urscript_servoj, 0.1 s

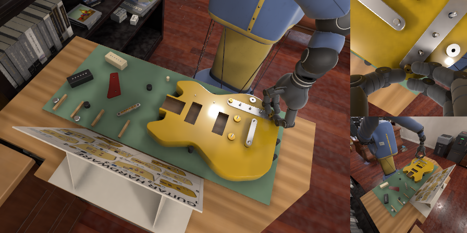R joints 125 -12 -113 97 -55 31 -24, 586 320 62, 0 0 -100, -70 -72 0, 4, tips 0 -16 159, 15 13 160, -15 7 158. Torso joints 552. Base. Camera 1154 244 716, -47 -24 -85, -56 82 8
servoj([2.1884, -0.2169, -1.9675, 1.6873, -0.9627, 0.5339, -0.4238])
rq_move(249)
set_thumb([0.000, -0.016, 0.159])
set_index([0.015, 0.013, 0.160])
set_middle([-0.015, 0.007, 0.158])
set_torso([0.552])
set_base([0.000, 0.000, 0.0000])

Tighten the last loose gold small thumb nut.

servoj([2.1384, -0.2038, -1.9183, 1.6685, -1.0468, 0.5053, -0.0186])
rq_move(255)
set_thumb([0.000, -0.009, 0.155])
set_index([0.015, 0.007, 0.158])
set_middle([-0.015, 0.006, 0.157])
set_base([0.000, 0.000, 0.0001])
